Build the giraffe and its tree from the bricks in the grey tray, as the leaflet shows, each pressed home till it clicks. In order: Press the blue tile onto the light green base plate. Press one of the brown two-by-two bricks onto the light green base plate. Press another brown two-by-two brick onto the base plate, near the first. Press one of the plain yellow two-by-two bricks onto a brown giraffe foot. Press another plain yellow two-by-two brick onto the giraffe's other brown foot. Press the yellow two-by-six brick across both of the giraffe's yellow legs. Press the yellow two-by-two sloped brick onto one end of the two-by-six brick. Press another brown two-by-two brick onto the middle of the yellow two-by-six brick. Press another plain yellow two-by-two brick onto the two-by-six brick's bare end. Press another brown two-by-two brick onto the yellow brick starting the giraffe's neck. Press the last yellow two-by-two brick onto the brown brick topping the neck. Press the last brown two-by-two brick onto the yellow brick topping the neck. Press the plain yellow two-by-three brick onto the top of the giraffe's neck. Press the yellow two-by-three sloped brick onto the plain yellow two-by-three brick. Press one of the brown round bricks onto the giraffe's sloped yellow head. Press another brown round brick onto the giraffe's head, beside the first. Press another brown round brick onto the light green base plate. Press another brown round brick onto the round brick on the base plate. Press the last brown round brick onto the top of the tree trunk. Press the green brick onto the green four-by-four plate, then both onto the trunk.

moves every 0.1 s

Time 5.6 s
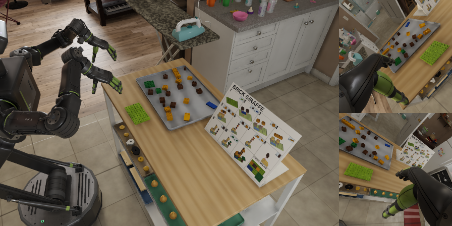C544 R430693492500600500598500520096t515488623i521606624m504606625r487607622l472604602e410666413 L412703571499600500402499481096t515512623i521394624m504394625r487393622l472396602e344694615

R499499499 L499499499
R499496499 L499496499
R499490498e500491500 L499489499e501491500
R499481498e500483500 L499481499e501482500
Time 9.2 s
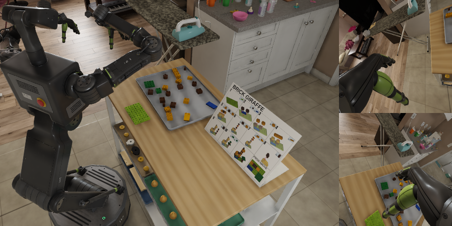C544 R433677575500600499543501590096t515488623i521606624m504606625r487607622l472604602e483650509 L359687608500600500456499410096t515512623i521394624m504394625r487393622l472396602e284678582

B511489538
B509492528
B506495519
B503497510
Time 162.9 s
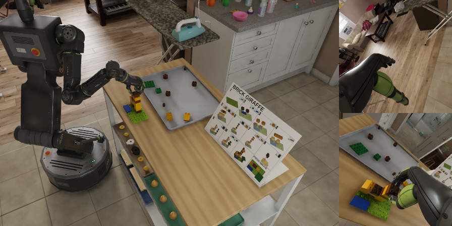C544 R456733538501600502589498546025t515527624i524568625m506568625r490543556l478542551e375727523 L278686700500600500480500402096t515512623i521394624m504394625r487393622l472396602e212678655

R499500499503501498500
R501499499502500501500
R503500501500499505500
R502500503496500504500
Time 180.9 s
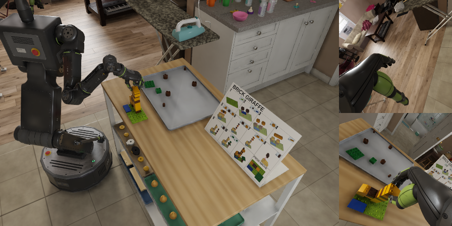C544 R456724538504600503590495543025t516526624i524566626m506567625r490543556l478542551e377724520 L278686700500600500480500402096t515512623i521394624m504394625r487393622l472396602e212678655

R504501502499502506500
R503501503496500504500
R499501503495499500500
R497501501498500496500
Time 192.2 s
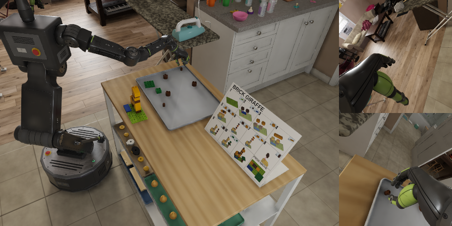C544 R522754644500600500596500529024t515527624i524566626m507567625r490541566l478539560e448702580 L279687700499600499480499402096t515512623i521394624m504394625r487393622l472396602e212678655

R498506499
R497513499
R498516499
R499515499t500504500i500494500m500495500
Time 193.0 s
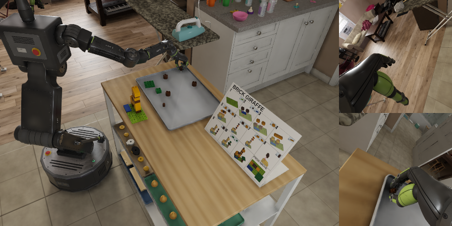C544 R522763644500600500596500529012t515532624i524558626m507560625r490541566l478539560e446705582 L279687700499600499480499402096t515512623i521394624m504394625r487393622l472396602e212678655

Rt500504500i500493499m500495500
Rt499500500i500496500m500499500
Rt501507498i499497498m499497498r500500499l501500499
Rt501514496i498495498m499495497r500500497l501500497
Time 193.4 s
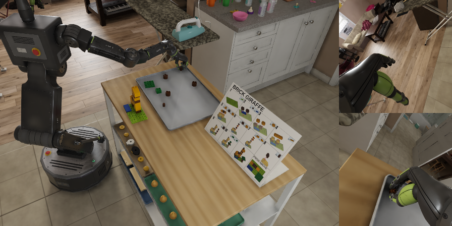C544 R522763644500600500596500529008t515533624i524554626m506558625r490541565l479539559e446705581 L279687700499600499480499402096t515512623i521394624m504394625r487393622l472396602e212678655

Rt502513496r500500498l501500498
Rt500503499i500498500m500499500r500500501l500500501
Rt500496501i501501501m501501501
Rt500494500i500503500m501503500
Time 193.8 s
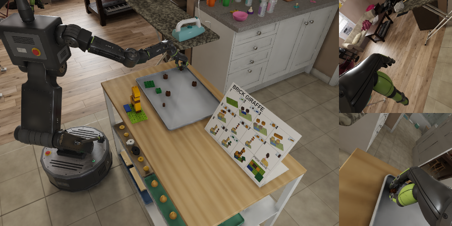C544 R522763644500600500596500529010t515532625i525556626m506559626r490540565l479539559e446705581 L279687700499600499480499402096t515512623i521394624m504394625r487393622l472396602e212678655

Rt500493500i500506500m501505500
Rt500492500i500514500m500508500
Rt500498500i500510500
Ri499505499m499503500
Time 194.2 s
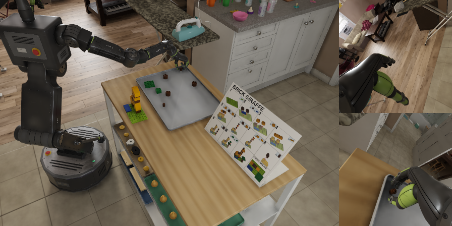C544 R522763644500600500596500529026t515525624i524567626m507567626r490540566l479539560e446705581 L279687700499600499480499402096t515512623i521394624m504394625r487393622l472396602e212678655

Rt500502500
hold
Rt500501500
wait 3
R499497499
R498489499
R499481500
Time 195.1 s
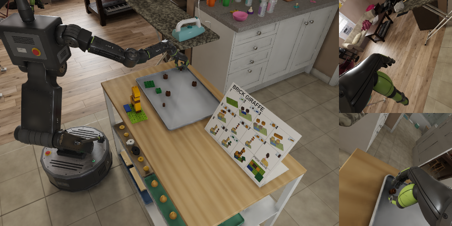C544 R522762644500600500596500529024t515527624i524567625m506567626r490540566l479539560e447705581 L279687700499600499480499402096t515512623i521394624m504394625r487393622l472396602e212678655

R499478500
R499481499
R499488499
hold
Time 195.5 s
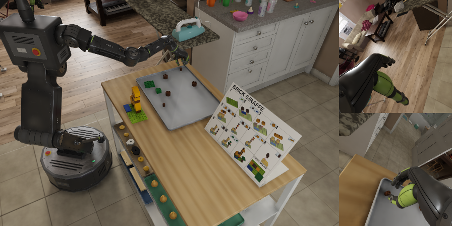C544 R522754644500600500596500529024t515527624i524567625m506567626r490540566l479539560e448702579 L279687700499600499480499402096t515512623i521394624m504394625r487393622l472396602e212678655

hold
hold
R498505498
R497513496
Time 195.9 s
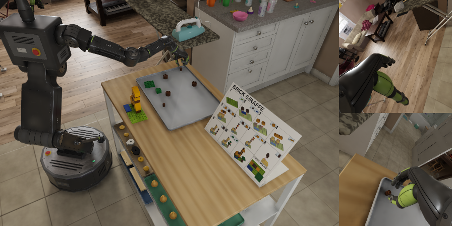C544 R522756644500600500596500529024t515527624i524567625m506567626r490540566l479539560e448702579 L279687700499600499480499402096t515512623i521394624m504394625r487393622l472396602e212678655

R497516496
R498515498t500505500i500496500m500494500
R499511499
R499505500t500505500i500496500m500494499
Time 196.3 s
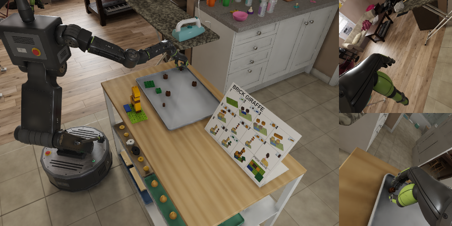C544 R522762643500600500596500529017t515531624i524564625m506562626r490540566l479539560e446705580 L279687700499600499480499402096t515512623i521394624m504394625r487393622l472396602e212678655

Rt500505500i500495500m500494499
Rt500504500m500495500
R499499499t500504500i500495500m500496500
R499499499t500503499i500499500m500500499
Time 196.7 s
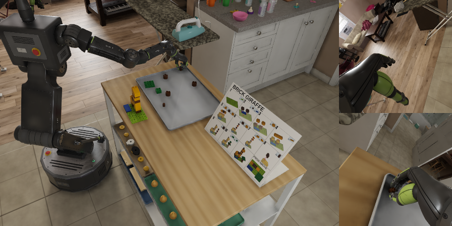C544 R522763643500600500596500529010t515534625i524560626m506557626r490540566l479539560e446705580 L279687700500600499480499402096t515512623i521394624m504394625r487393622l472396602e212678655

Rt501510497i499496499m500497498r500500499l500500498
Rt501516494i499494497m500494497r500500497
Rt501517494i498492497m500493497l501500497
Ri498491497m500492497r500500497l501501497
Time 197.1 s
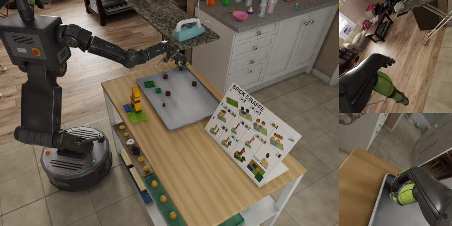C544 R522763643500600500596500529007t515537624i524560625m506557625r490540563l479539557e446705580 L279687700499600499480499402096t515512623i521394624m504394625r487393622l472396602e212678655

R498490499500499499500i498490497r500500497
R498477498l500500498
R496466492501497500500r500500497l500500498
R490463484502493501500e505483466
